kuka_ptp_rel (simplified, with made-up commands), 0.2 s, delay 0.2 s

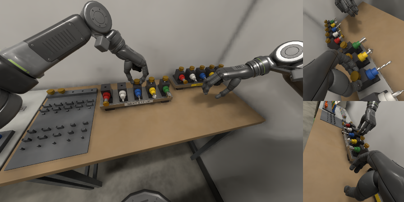R joints 96 84 -60 95 134 -80 -46, 457 -366 97, 0 27 -96, 44 86 25, 40, tips 15 19 125, 23 74 125, 6 75 125, -10 40 66, -21 39 60. L joints 114 9 -74 62 111 -79 -36, 580 -68 107, 0 0 -100, 2 100 0, 19, tips 18 -30 124, 24 -65 126, 6 -64 125, -10 -41 57, -22 -41 51. Torso joints 119. Base. Head -15 31. Camera 218 -25 362, 66 -22 -72, -24 -97 7

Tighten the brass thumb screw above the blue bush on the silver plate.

R: PTP_REL {A1 0.25, A2 0.00, A3 0.19, A4 0.10, A5 -0.04, A6 -0.15, A7 0.29}
R: GRIP(40.4)
L: PTP_REL {A1 1.18, A2 3.31, A3 -3.25, A4 6.18, A5 0.83, A6 5.84, A7 8.15}
L: GRIP(20.0)
L: SET_thumb({thumb_x 1.8, thumb_y 5.1, thumb_z 0.3})
L: SET_index({index_x 0.1, index_y -3.7, index_z 0.2})
L: SET_middle({middle_x 0.0, middle_y -2.8, middle_z -0.3})
L: SET_little({little_x -0.2, little_y 1.4, little_z 0.6})
SET_torso({t1 -1.2})
